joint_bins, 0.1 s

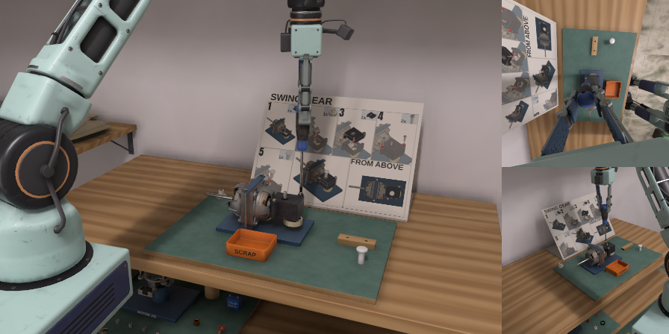R joints 19 37 -11 64 6 79 46, 566 -260 288, 1 -2 -100, -97 -25 0, 31. Torso joints 400. Base. Camera -453 -464 533, 90 29 -34, 30 -95 0

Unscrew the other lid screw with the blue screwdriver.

133 128 136 128 124 128 87 3 128 128 128 128
